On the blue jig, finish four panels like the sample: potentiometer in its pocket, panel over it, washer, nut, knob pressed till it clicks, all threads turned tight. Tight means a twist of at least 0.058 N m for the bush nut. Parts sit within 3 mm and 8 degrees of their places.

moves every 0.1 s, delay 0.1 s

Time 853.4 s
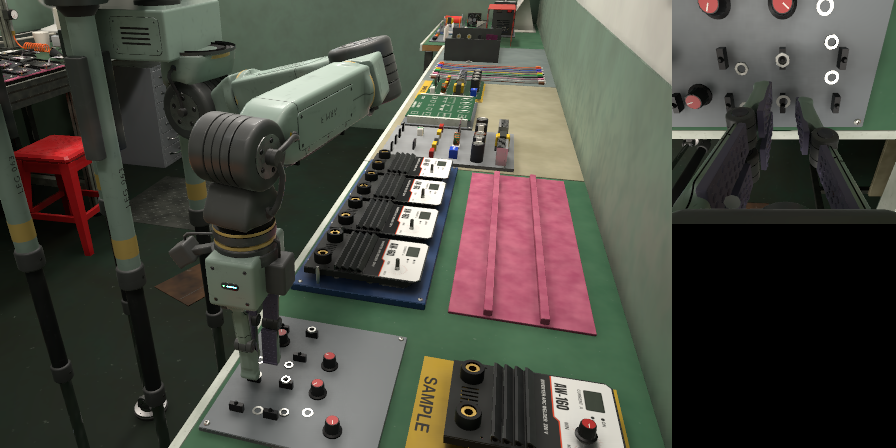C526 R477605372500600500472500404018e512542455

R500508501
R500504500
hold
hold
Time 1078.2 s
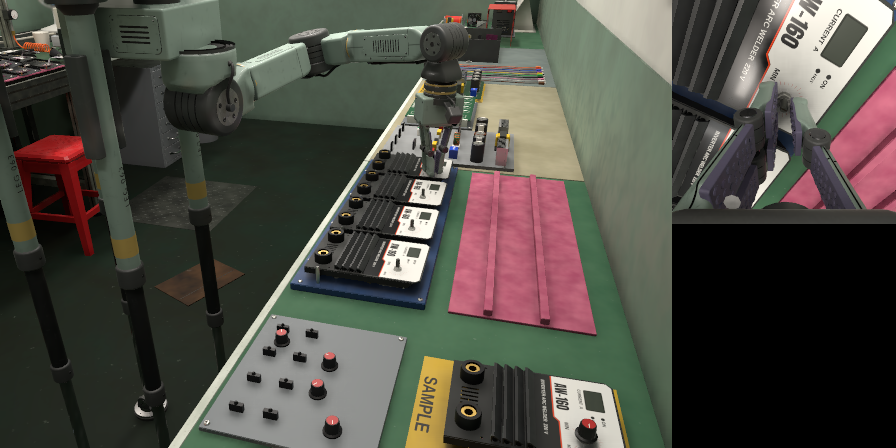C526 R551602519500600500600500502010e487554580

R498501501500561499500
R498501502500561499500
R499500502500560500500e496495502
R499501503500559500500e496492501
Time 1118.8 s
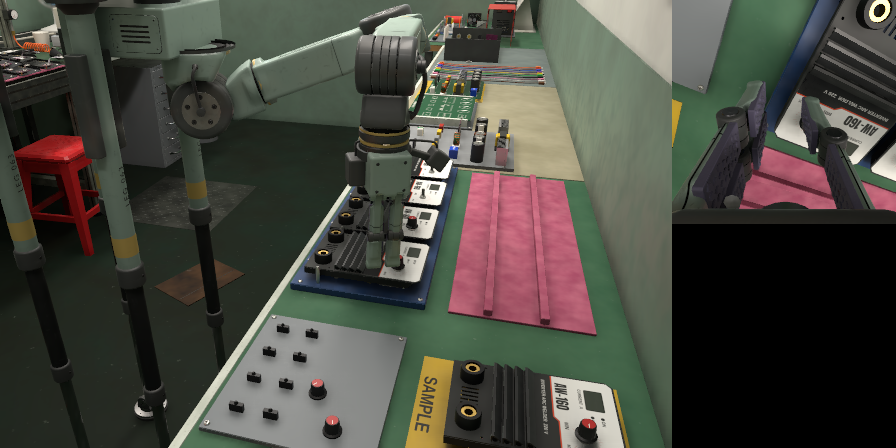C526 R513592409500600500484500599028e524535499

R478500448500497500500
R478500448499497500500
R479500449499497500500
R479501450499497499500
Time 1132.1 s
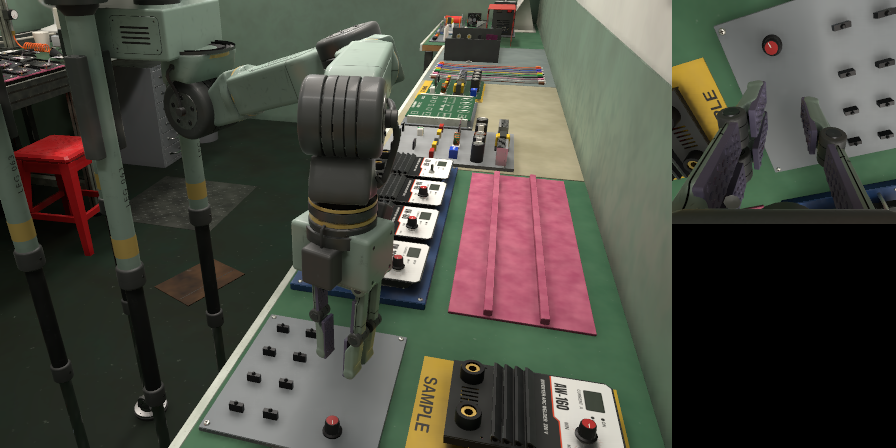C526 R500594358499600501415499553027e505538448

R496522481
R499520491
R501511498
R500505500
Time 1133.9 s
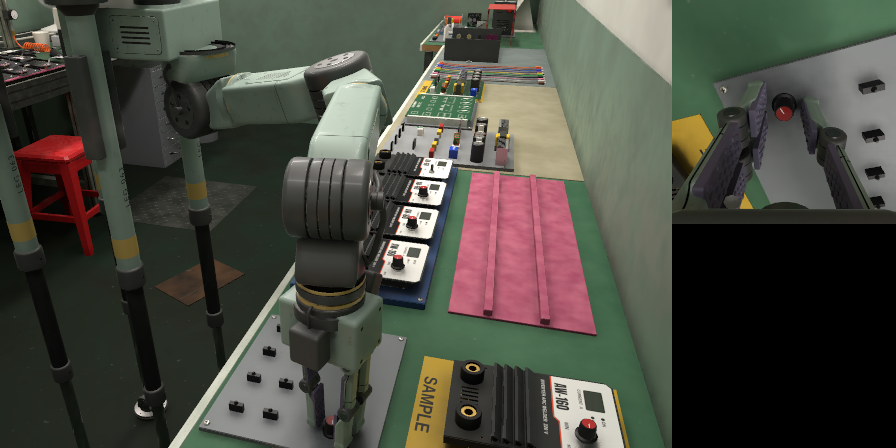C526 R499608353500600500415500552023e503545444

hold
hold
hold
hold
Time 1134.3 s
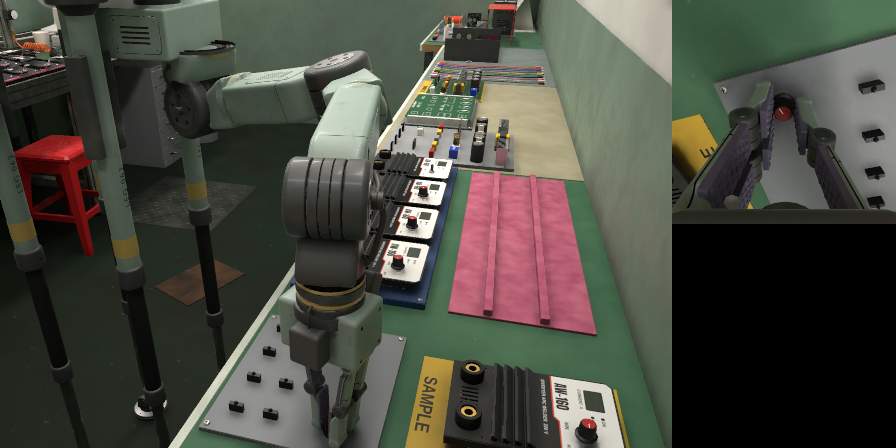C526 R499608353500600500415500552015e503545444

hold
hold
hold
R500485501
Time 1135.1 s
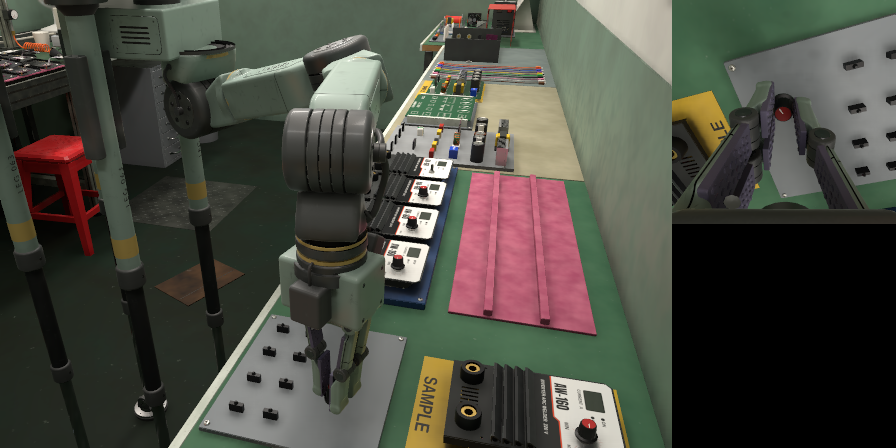C526 R500594358501600500415501552015e505538448

R514489544500502501500
R515496549500502501500
R516499551501503501500
R516500552e521495550
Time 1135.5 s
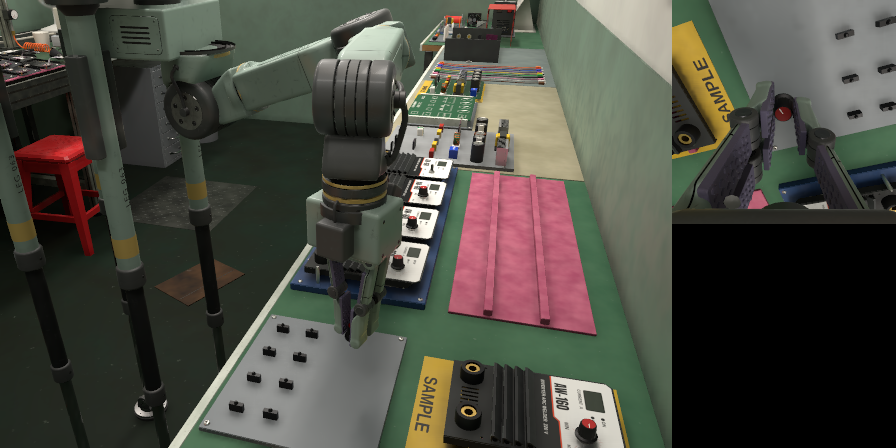C526 R507591380500600500417501555015e515533467

R516501553501502500500e519498551
R516501553501503500500e515497552
R516501553501503501500
R516500552501502501500
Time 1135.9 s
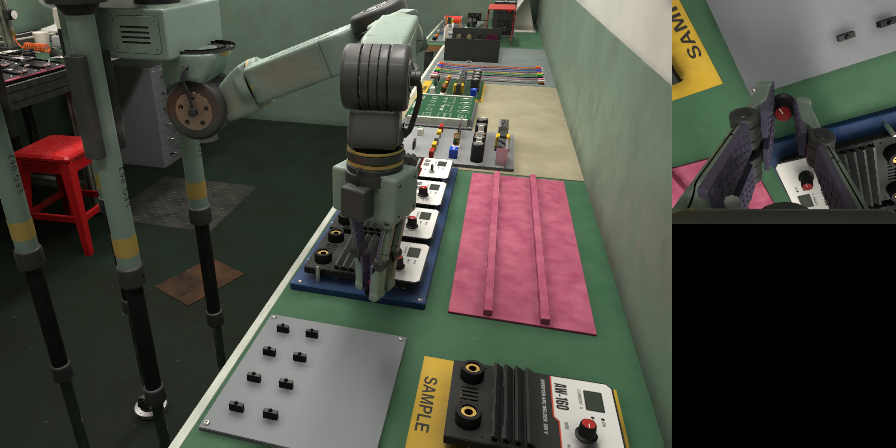C526 R513591399501600500418501558015e522531489

R516500552500502501500
R516500551500503500500
R517501553501503500500
R516500551501502501500e496503549
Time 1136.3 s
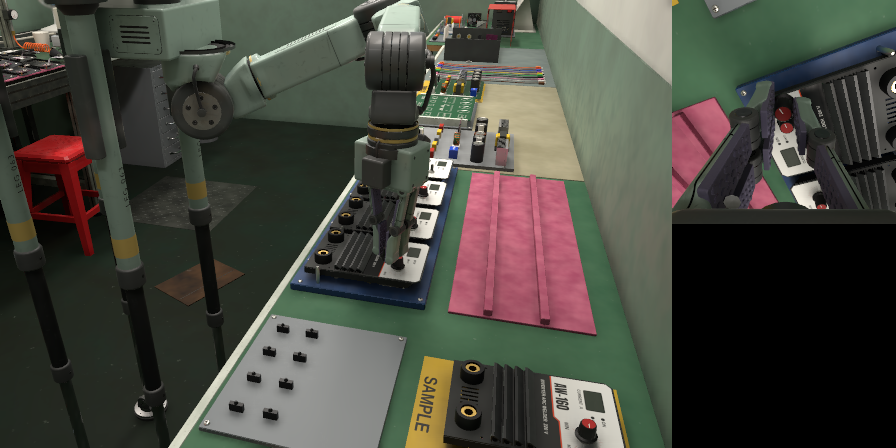C526 R520591421501600499421501561015e522530512

R516500552501502501500e494507550
R515500552501503500500
R516501553501503500500
R516500551500502500500
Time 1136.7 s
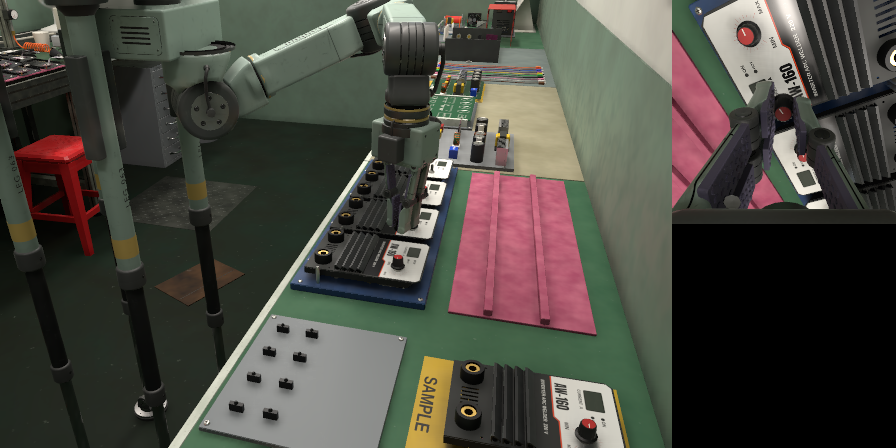C526 R527591443500600500423500564015e518533533

R516500551500502500500
R516500552501502500500e482510543
R516501551501503501500
R516501551
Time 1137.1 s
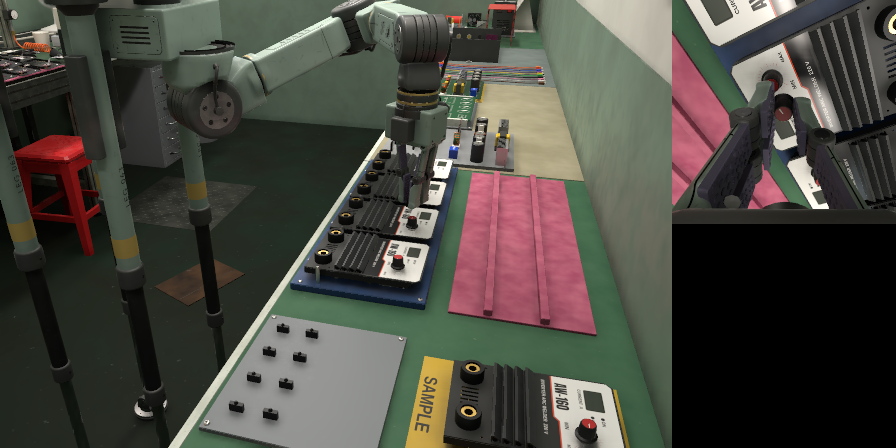C526 R534591464500600500425500566015e510537552

R515500551501502500500
R516499552501502499500
R516500552500503500500
R516501553500503500500
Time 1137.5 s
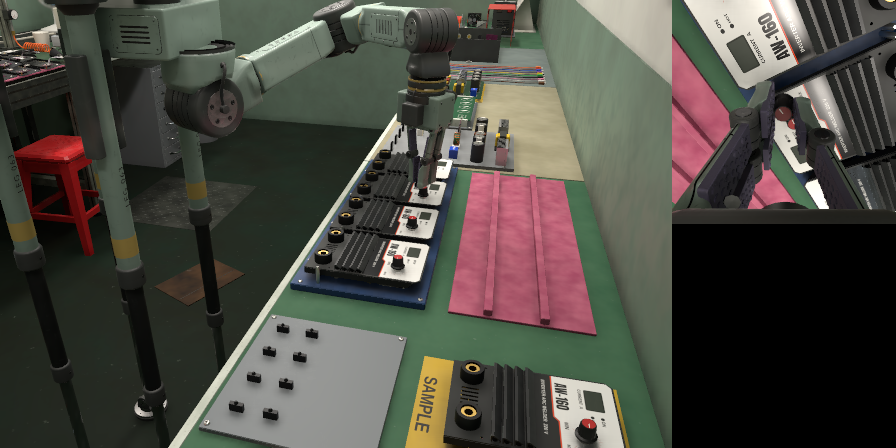C526 R540591486500600500427500569015e500540567

R515500551e477512524
R516500552501502500500
R516501550501502500500
R514503546501502500500
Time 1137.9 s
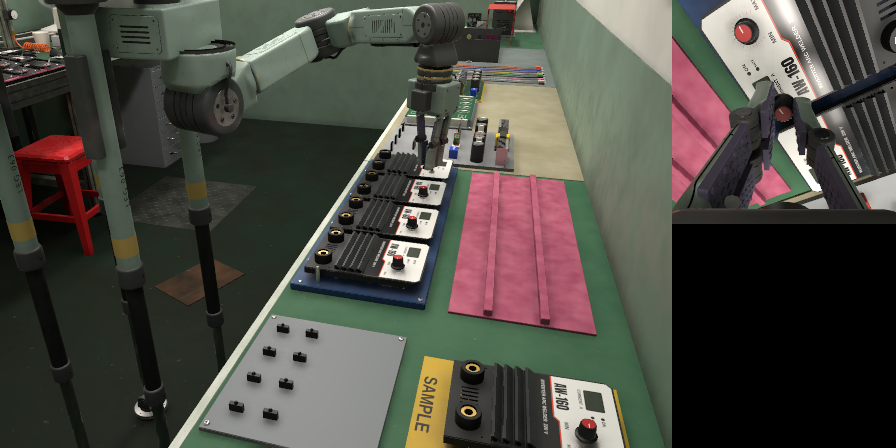C526 R547592508500600500430500571015e490545576

R512504540500502500500
R509507528
R504510513
R501507504
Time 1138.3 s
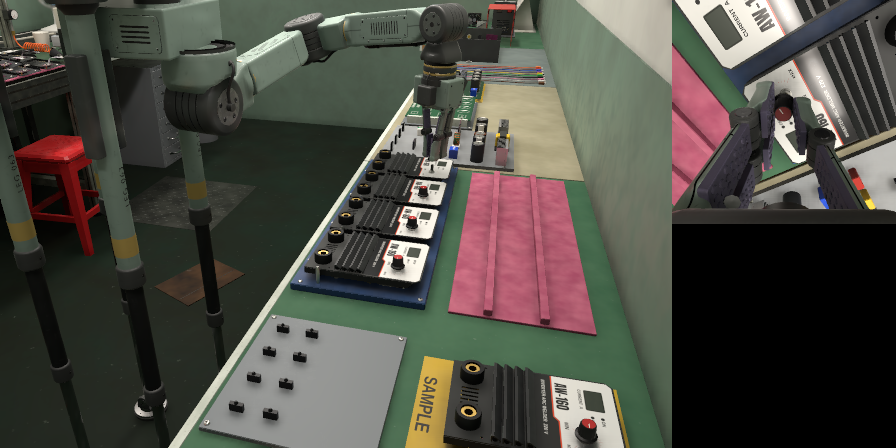C526 R551594520499600499431500572015e485548580

hold
hold
R500500499
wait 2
R501501499501501502500
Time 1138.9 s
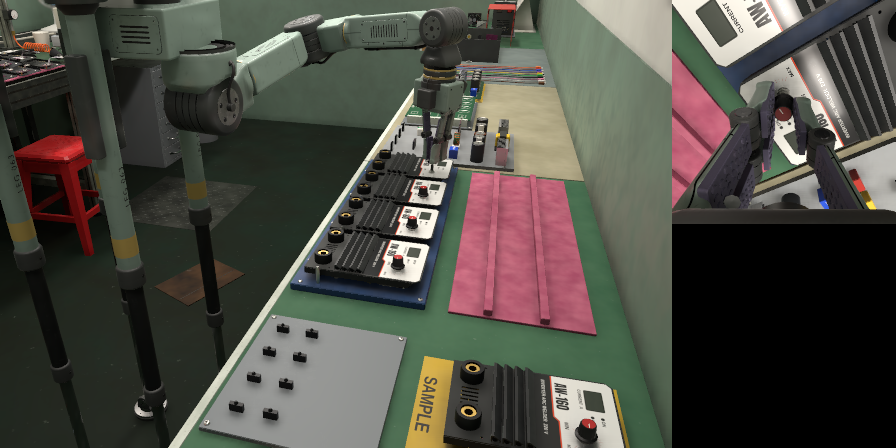C526 R551595520500600500431500572015e485548580

R502501498502503505500
R502502498503503508500e513487488
R502502499503502509500e514484486
R502502499502500507500
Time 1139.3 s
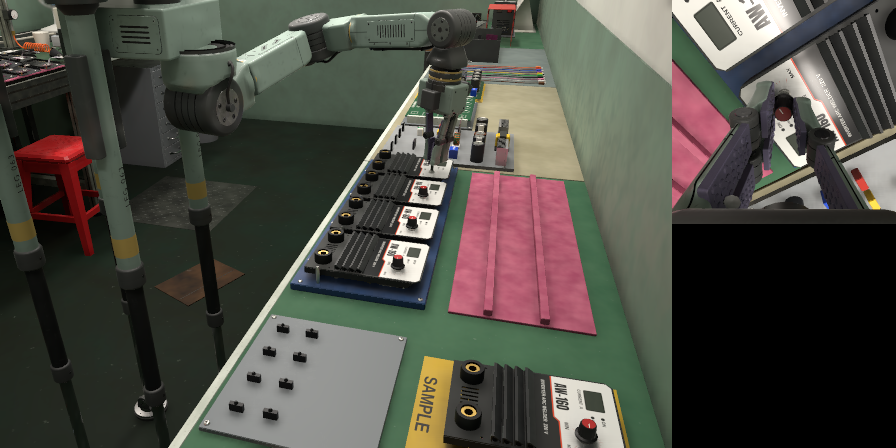C526 R551596520491600503434492574015e489544576

R501502500501500503500
R500502501
R498502501
hold
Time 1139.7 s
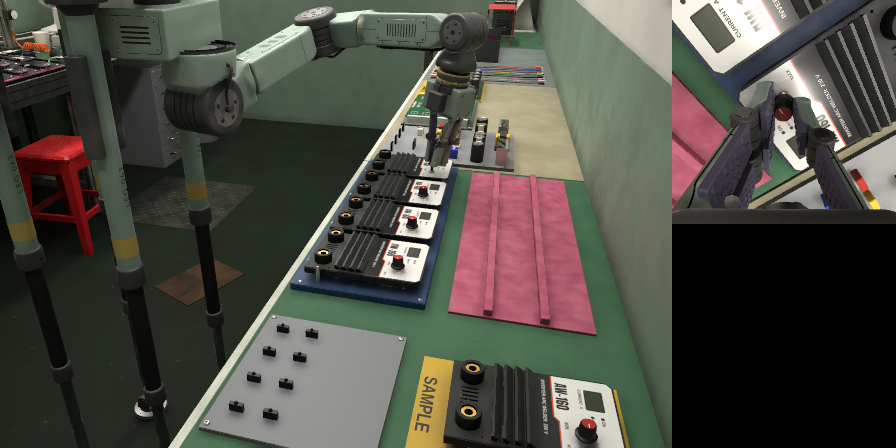C526 R552596519487599504434488574015e491543575

R497502501
R497503501500500499500
R497503501499500495500
R498504501497500492500
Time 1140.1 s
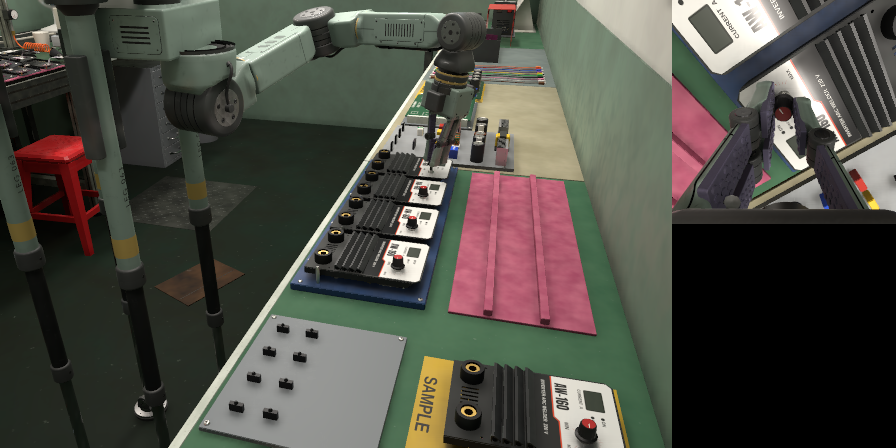C526 R551596520489599504434490574015e489543577

R501500500500500503500
R501500500502500507500
hold
hold
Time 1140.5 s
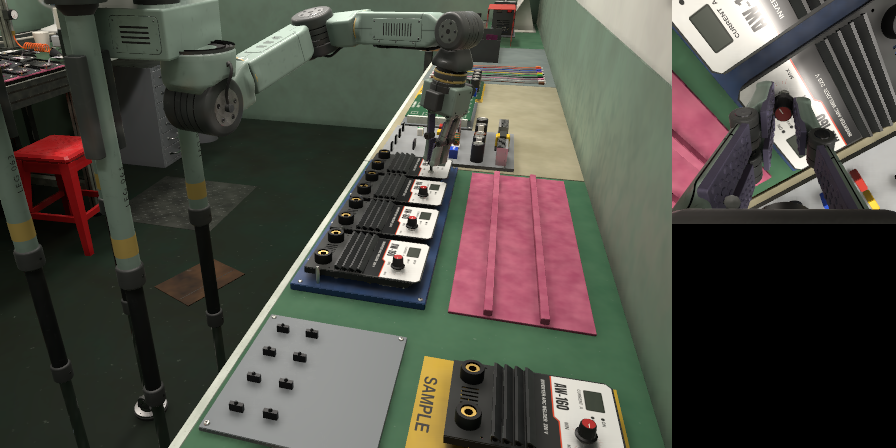C526 R551596520488599504434489574015e490543576

R500500500
hold
hold
R500498500
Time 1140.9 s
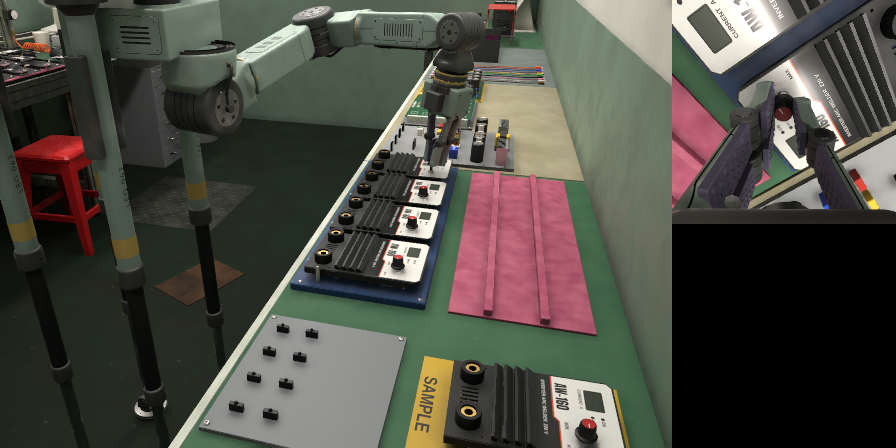C526 R551596520489599504434489574015e490543576

R500497500499500497500
R500497500497500492500
R499499500496500491500
hold
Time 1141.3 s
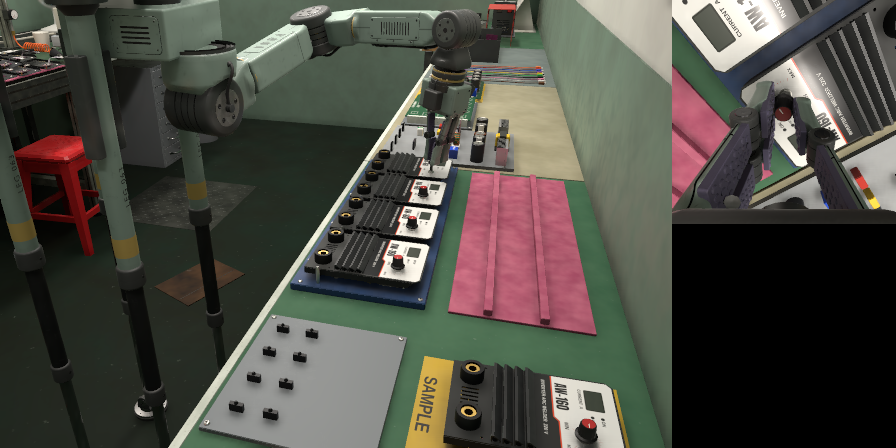C526 R551595520496600502434496575015e486544579

hold
R501500499500500500500
hold
R500500500501499501500
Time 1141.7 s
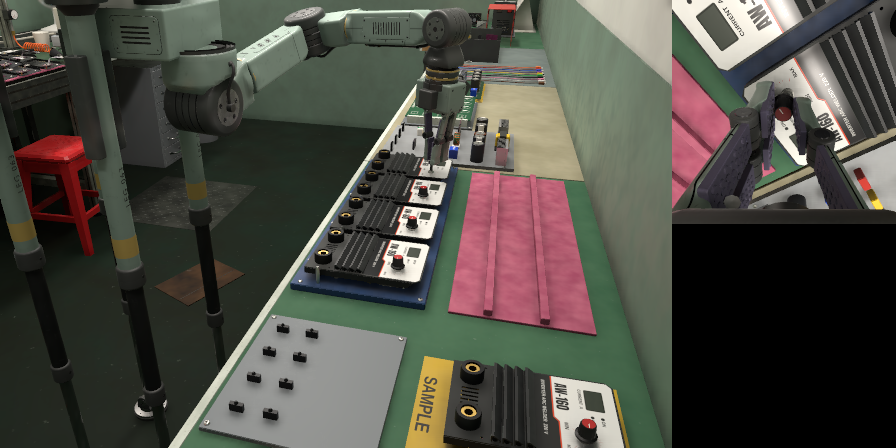C526 R551595519498600500434499575015e485544579

R499501501502499504500
R500502501503499507500
R501502500503500509500
R502502499502500507500
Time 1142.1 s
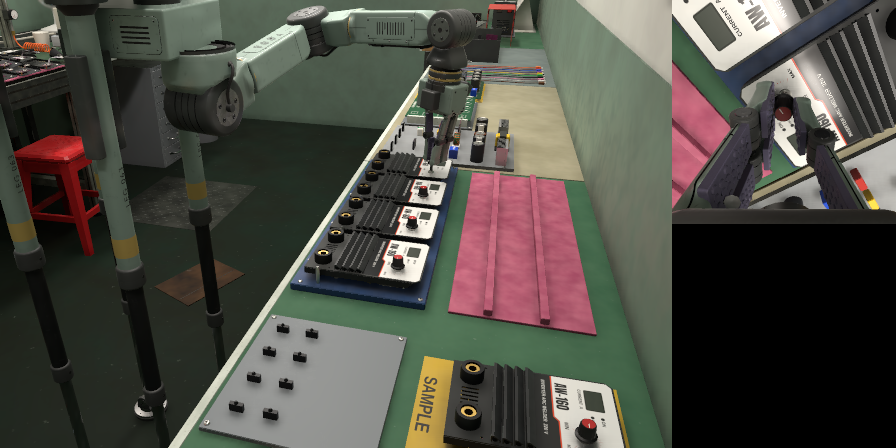C526 R551596520491600503433492574015e489543576

R501502500
R499502501500500501500
hold
R498502501
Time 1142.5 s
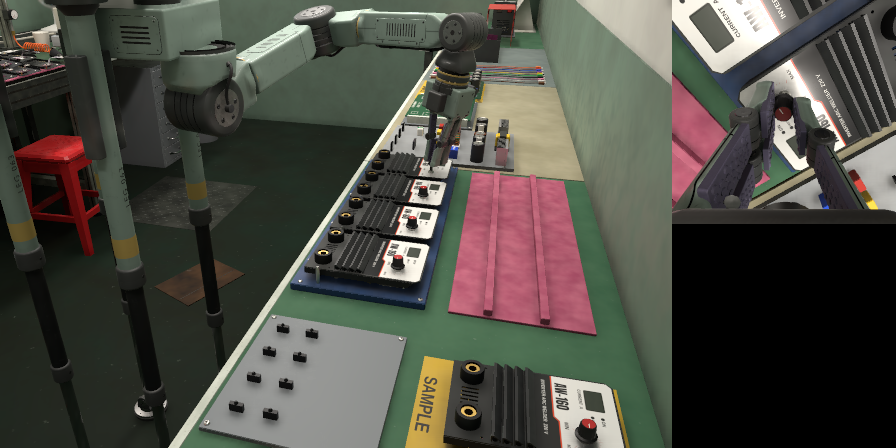C526 R551596520487599504434488574015e491543575

R497502501
R497503501500500498500
R498503501499500495500
R498503500497500492500
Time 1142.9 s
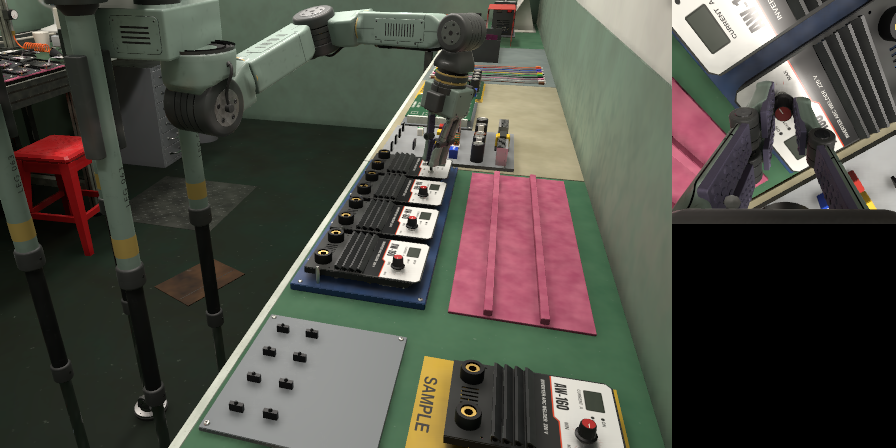C526 R551597520489599504433489574015e488543577

R499503500497500491500
R499504500498500493500
R500504499
R501503499
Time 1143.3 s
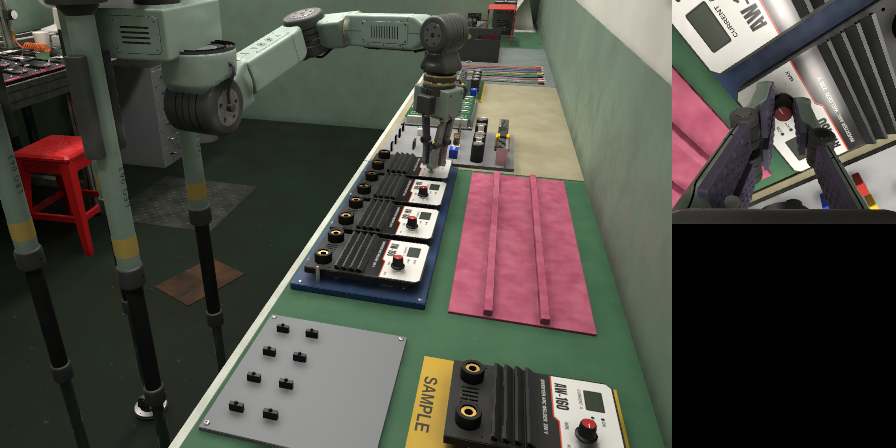C526 R550598520500600501433499574015e484545580

R501502500499500500500
hold
hold
hold
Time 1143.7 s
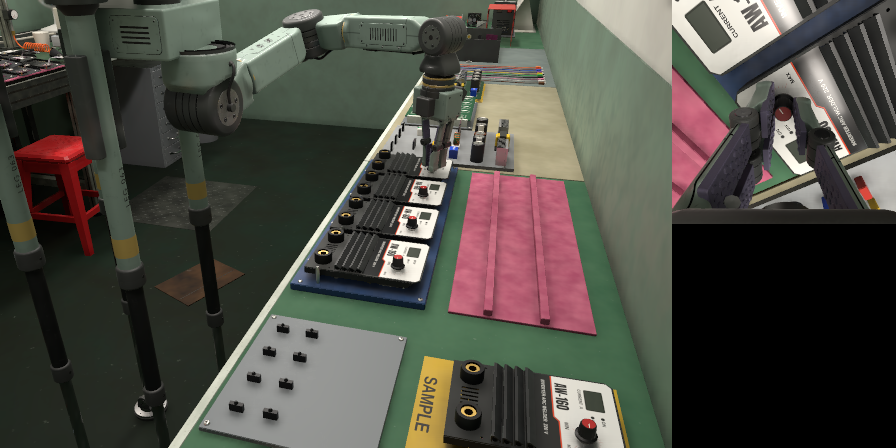C526 R550599520500600500433500574015e484545580

R500501500
R500503500500500501500
R500505500
R500507499
R499509500
R499511500
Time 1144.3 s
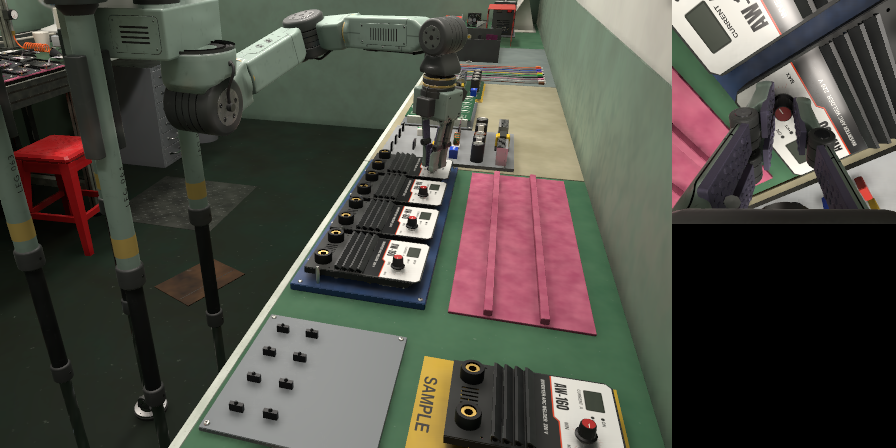C526 R550599520500600500433499574015e484545580

R499513500
R500515500
R501501500500500500500
R500501500500500501500
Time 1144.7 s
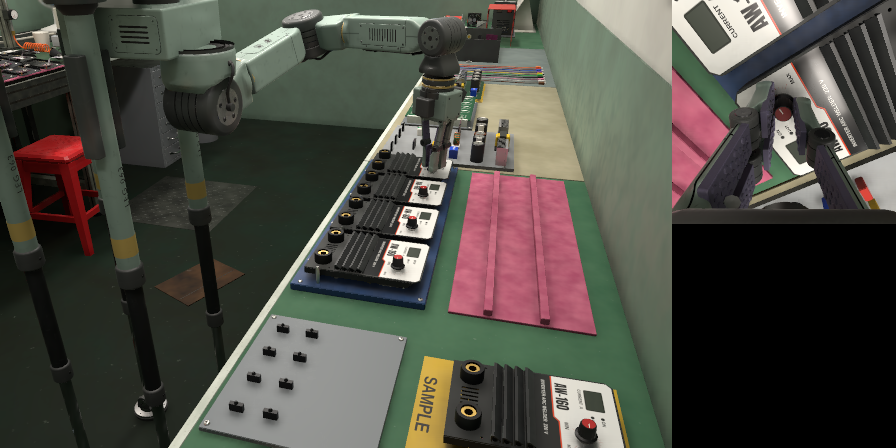C526 R550599520500600500433500574015e484545580

hold
hold
hold
hold
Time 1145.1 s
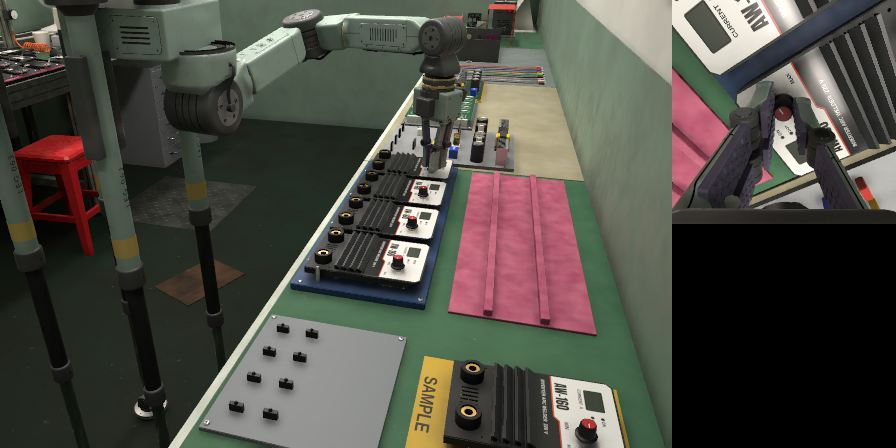C526 R551599520500600500433500574015e484545580

R500501500500500501513
R499501500
hold
hold
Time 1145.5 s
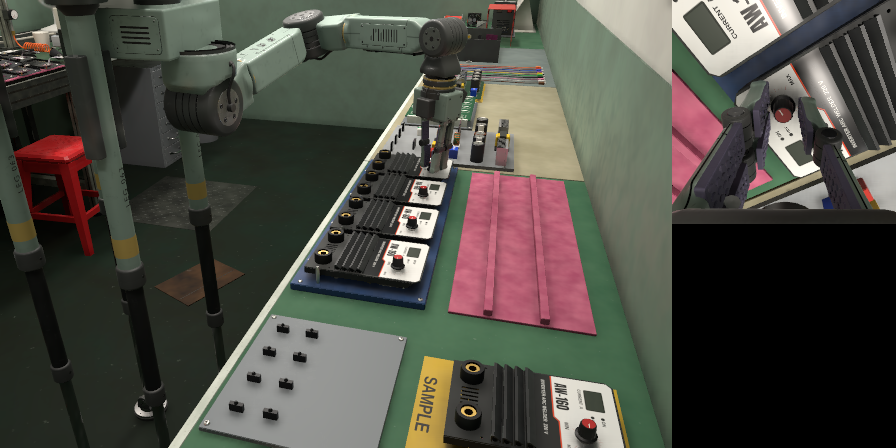C526 R550599520499600500433499574028e484545580

R500498500
R500487500
R499473500500500500532
R494460501
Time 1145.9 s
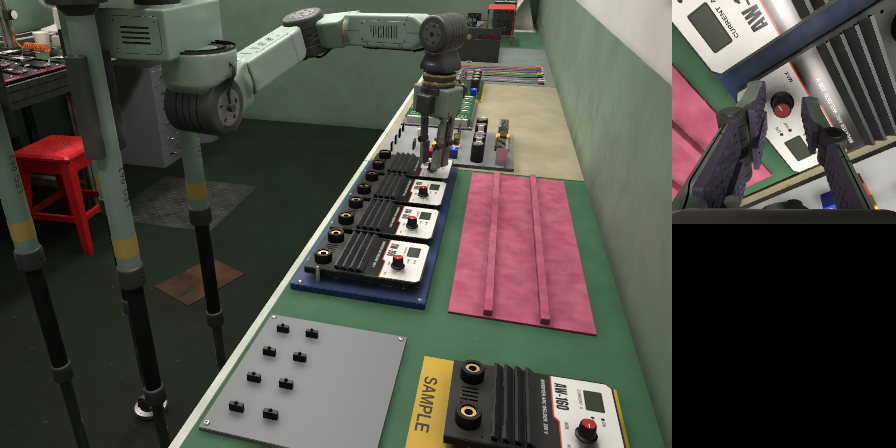C526 R550594520499600500433499574028e484543580

R487454504
R480456506
R476464507
R479475506
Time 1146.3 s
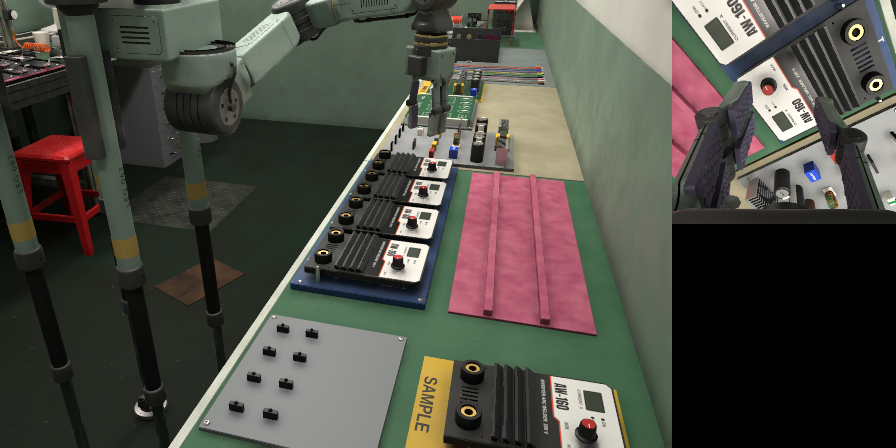C526 R543576522500600500433499574058e477534580

R484483504
R493492502
hold
R500501500
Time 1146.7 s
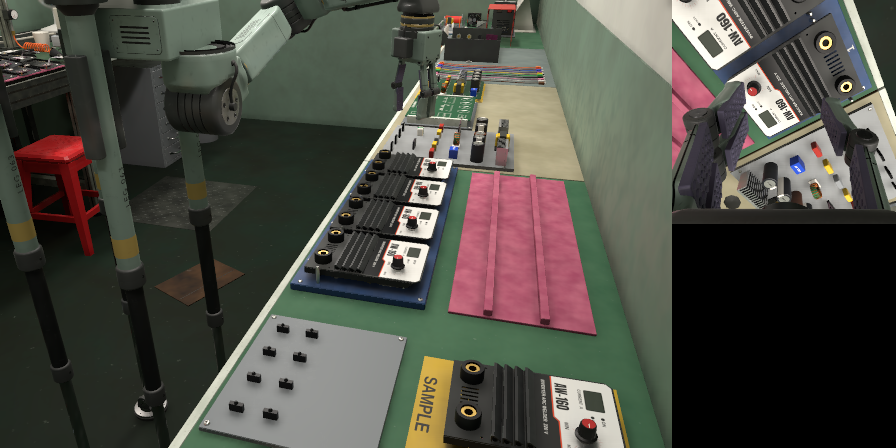C526 R539572523499600500433499574060e473532581

hold
hold
R500500500
hold
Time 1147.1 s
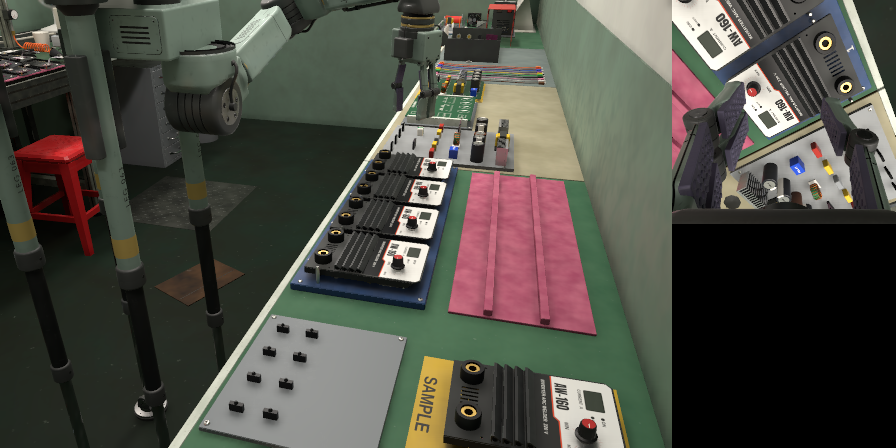C526 R539572523499600500433499574060e473532581

hold
hold
hold
hold
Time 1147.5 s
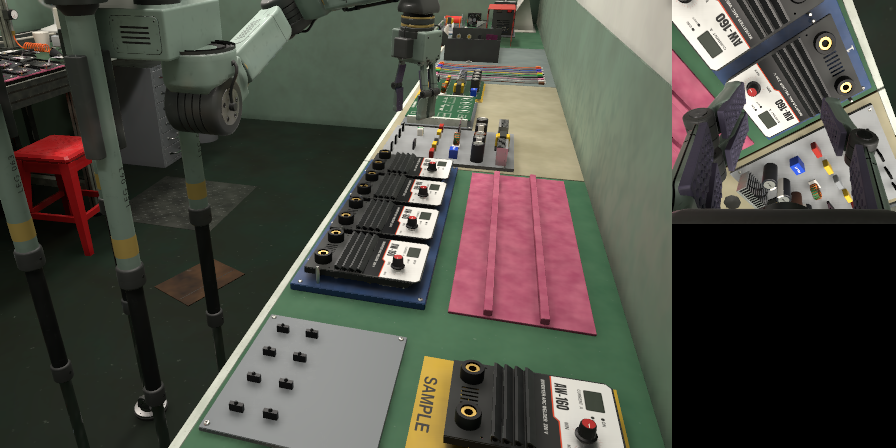C526 R539572523499600500433499574060e473532581

done
